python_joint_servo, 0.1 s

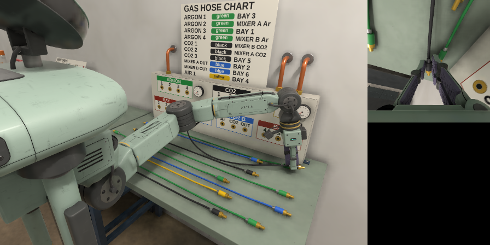R joints -6 99 80 71 -95 -89 -1, 777 -359 46, 9 -21 -97, 91 41 0, 15. Torso joints 550. Base. Camera -8 -458 519, 73 55 -41, 60 -80 -1
arm.servo_j([-0.102, 1.724, 1.404, 1.246, -1.660, -1.547, -0.018])
arm.gripper.move(0.015)
torso.move(0.550)
base.move(0.000, 0.000, 0.000)

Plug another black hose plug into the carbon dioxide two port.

arm.servo_j([-0.183, 1.794, 1.368, 1.308, -1.702, -1.595, -0.157])
arm.gripper.move(0.000)
